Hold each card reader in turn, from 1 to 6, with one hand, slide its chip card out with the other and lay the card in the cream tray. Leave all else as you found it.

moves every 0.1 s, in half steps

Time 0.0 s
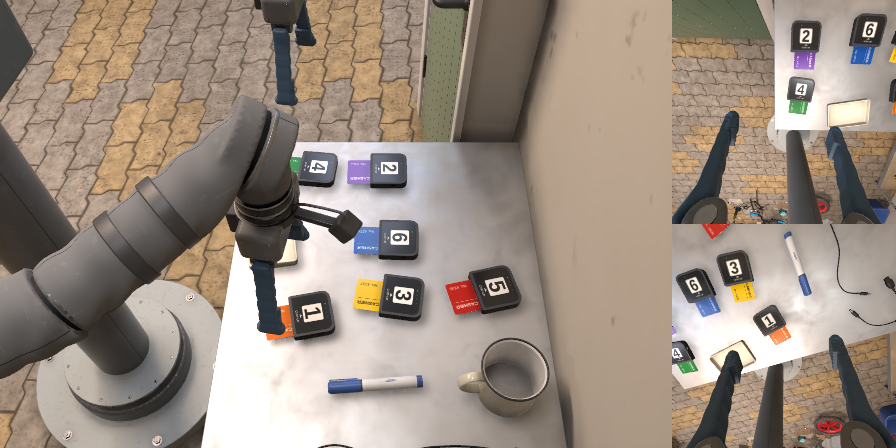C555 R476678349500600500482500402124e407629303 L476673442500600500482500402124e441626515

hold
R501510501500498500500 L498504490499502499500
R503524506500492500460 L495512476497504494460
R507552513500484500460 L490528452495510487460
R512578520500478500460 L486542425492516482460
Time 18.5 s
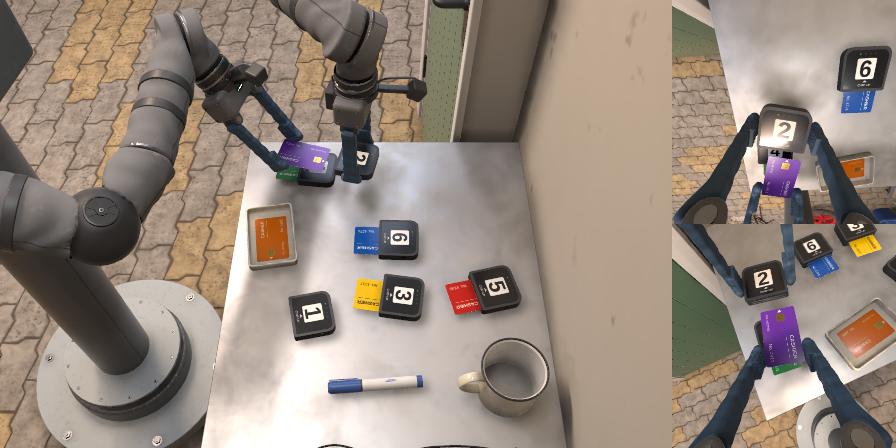C555 R470708429554582482467501406052e419660359 L501708424499600500475500403069e445645487

R491496463510534510500 L581528522501466499500
R492496456513540512500 L575548519501466499500
R490494455513542512500 L556560514500470497500
R490494455514544514500 L530556509500480497500
R489494454514544514500 L513544504
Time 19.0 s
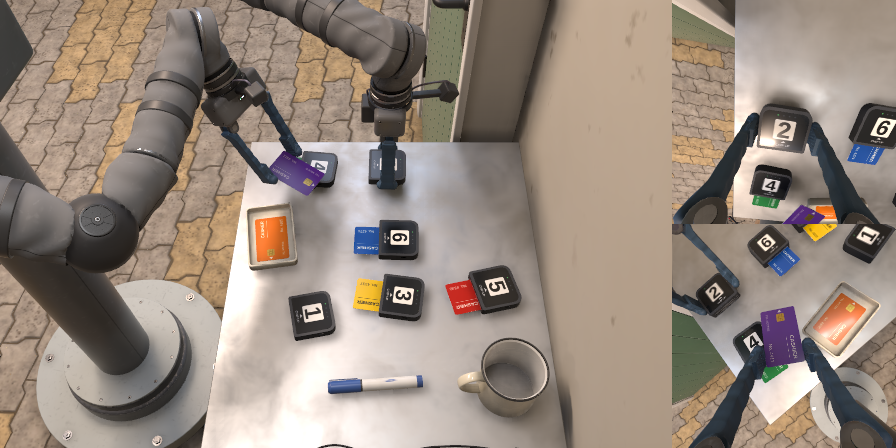C555 R468707420541588476441506420052e419659356 L513718427499600500495500400069e446646476

R490494455514544514500e515460467 L504524501
R489496456514542514500e532402458 L503512500
R488496458514542514500e541332457
R489494454514544514500e537296464
R492494451516544515500e521306475
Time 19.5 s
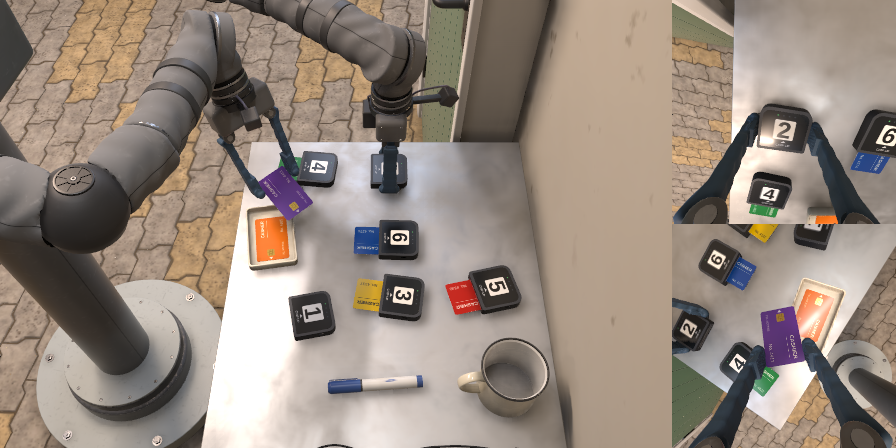C555 R465706412527593475421507439052e425636349 L513720427500600500496500400069e445647475

R492496451517546514500e505338483
R490498452517544514500e494374486
R490502455517544514500e491402486
R491510458516544515500e490428488
R492518462514542514500e491450489
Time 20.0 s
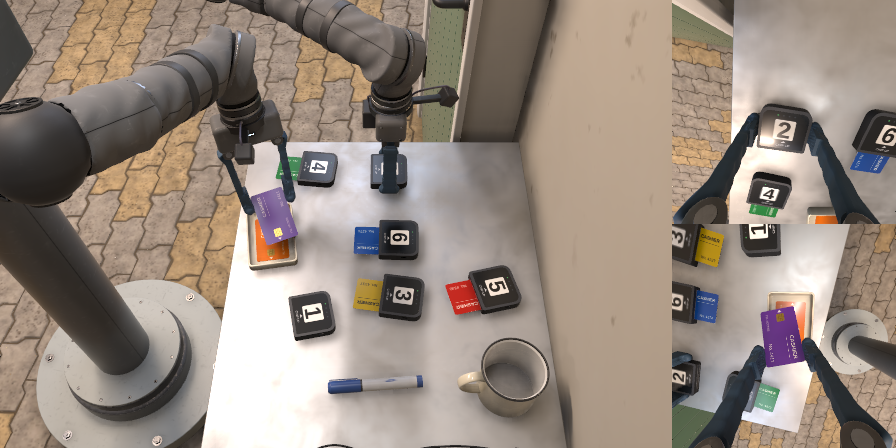C555 R463707402509598481404503472052e425610345 L513720427500600500496500400069e445647475

R494530472512536511500e496474496
R495540485510526507500e500494503
R497542494507516504500e502504510
R499538501e503508514
R499524501
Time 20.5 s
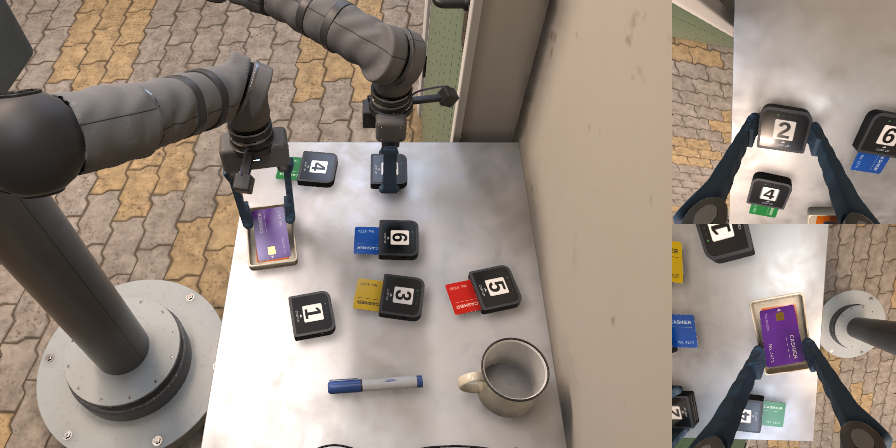C555 R462714399502599486401500487052e424607346 L513720427500600500496500400069e445647475

hold
hold
hold
R500500500500500500513 L500500500500500500513
hold
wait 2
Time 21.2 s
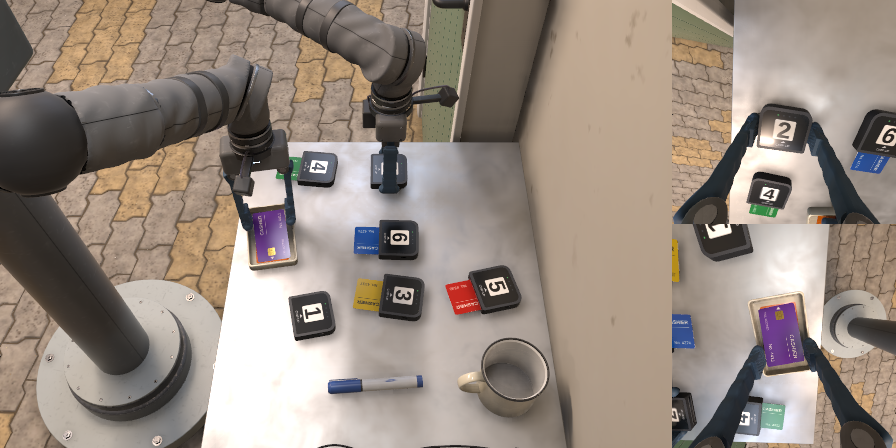C555 R462715399502599486401500487064e425607347 L513720427500600500496500400069e445647475

hold
hold
hold
hold
R501484499500498500500
R506468494500494500500
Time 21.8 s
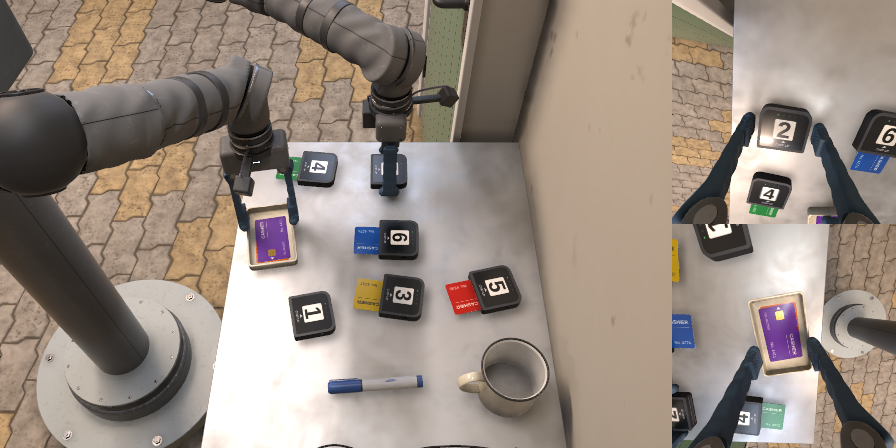C555 R462715399502599486401500487065e425607347 L513720427500600500496500400082e445647475

R519460477499482499500
R534466458497470497500 L500496500
R548478441496460496500 L499484499
R554486435496456496516 L498466496500504497500
R556494432494454497500 L490448488497510489500
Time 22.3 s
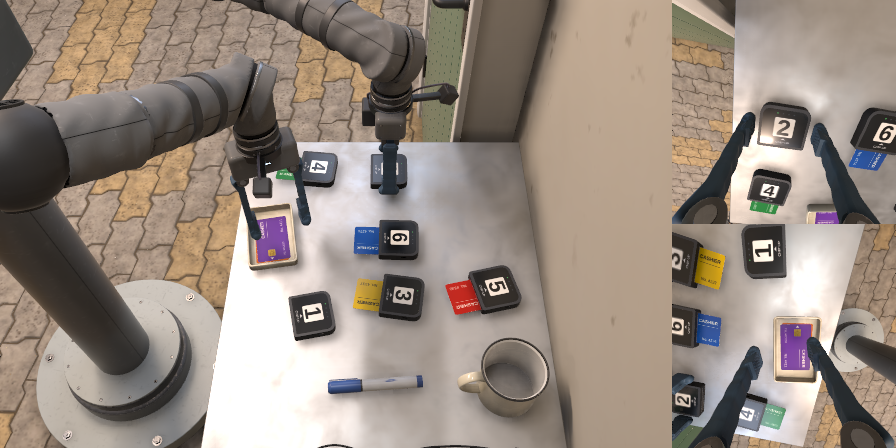C555 R469708391507599485406502466065e423605339 L513718427500600500496500400082e445647476

R556498432494454497500 L478440474492520479488
R558500434496454496500 L462444458489526473500
R559500435497454497500 L451458447488528472500
R562500438496454496500 L442470439487528471500
R567502442496454496500 L439480436487528471500
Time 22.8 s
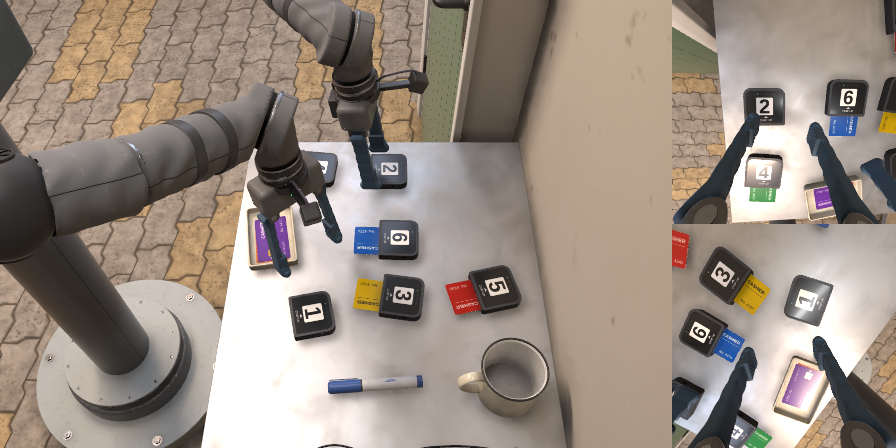C555 R482708377514598486423502437081e421611330 L506707419518598492479496402070e444647491

R571500452497454494500 L438486435487530471500
R577502457497456494500 L436488434487530471500
R583500468497454494500 L436488434488530469500
R584502478496454496500 L436486434488530469500
R584502484496454496500 L438488432488530469500
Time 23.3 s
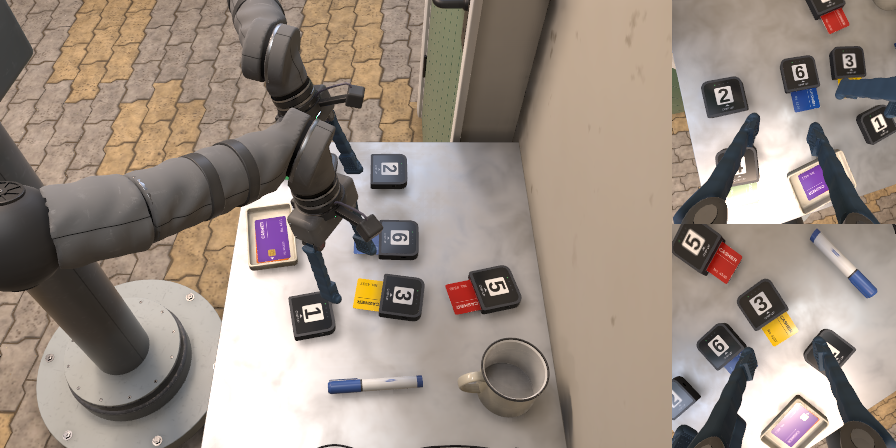C555 R496708369520597489445502417081e421619327 L494705407535591479459495409070e441653498

R585506487496454496500 L438488432487530471500
R583514485497454494500 L439488434488528472500
R577520483497456494500 L441488438488526472500
R560522483497466494500 L452490449490522476500
R542518485497476494500 L464492463492516482500
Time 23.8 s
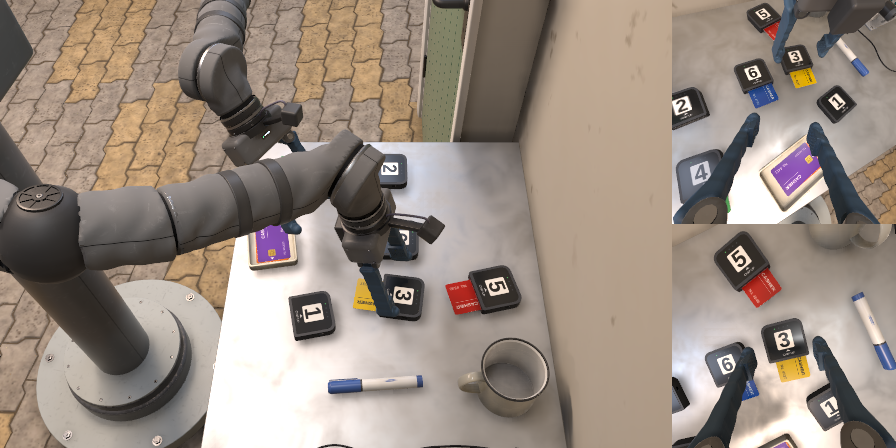C555 R514711365525597495477501403081e423629336 L480702392548579462439499420070e438660499

R522512491498486496500 L481494479496510490500
L490498490
hold
hold
hold
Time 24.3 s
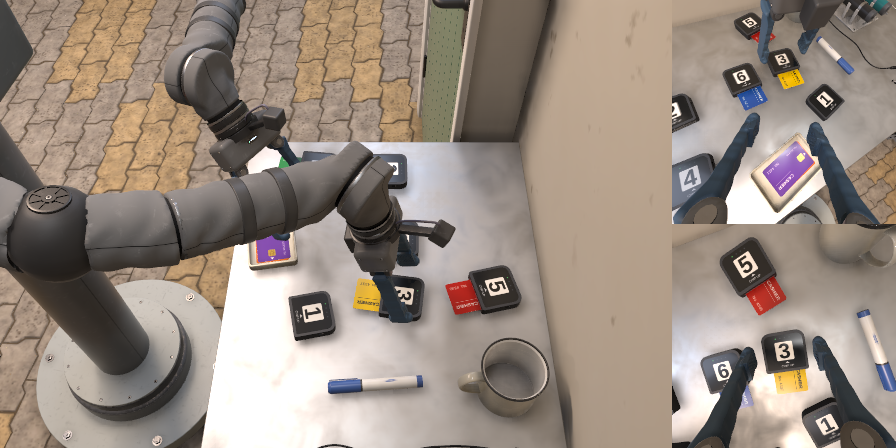C555 R517713364527596496483500401081e424631337 L477701389550576458436500423070e437662499

R500516500
R501530501
R500538503
R500532503
R500522500
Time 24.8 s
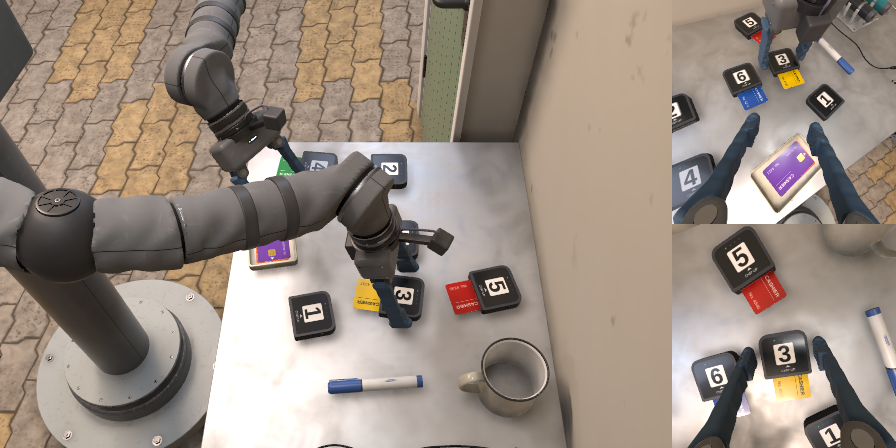C555 R517718364527596496483500401081e424634338 L477701389550576458436500423070e437662499

hold
R500504500
R499500501500498500478
hold
R500500500
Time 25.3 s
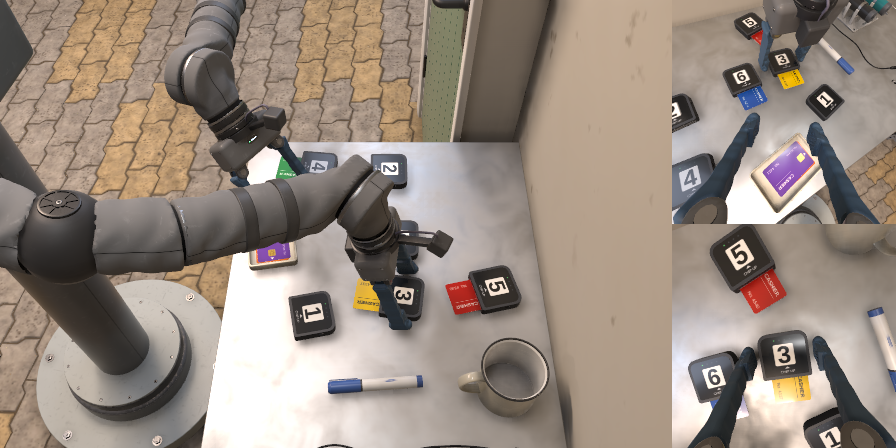C555 R517719364527596496484500401081e423635339 L477701389550576458436500423070e437662499

hold
hold
hold
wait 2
R500484500500502500500e501482499
R497466500499504501500
